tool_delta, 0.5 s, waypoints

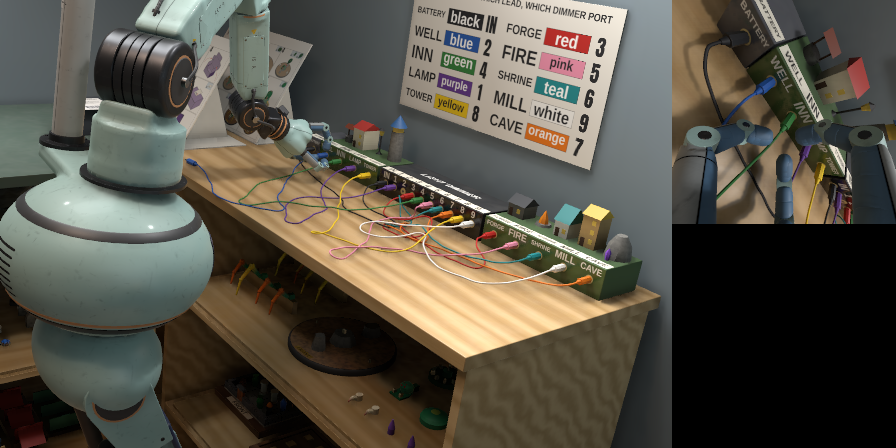R 27 494 1804, 69 50 52, 72 -44 -54, 27, tips 0 -21 132, 19 11 132, -19 11 132. Base. Camera 539, 4 34 94, 99 -11 0

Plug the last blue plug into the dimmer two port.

R506471401535510468499t500500500i501501500m501500500 B500500500
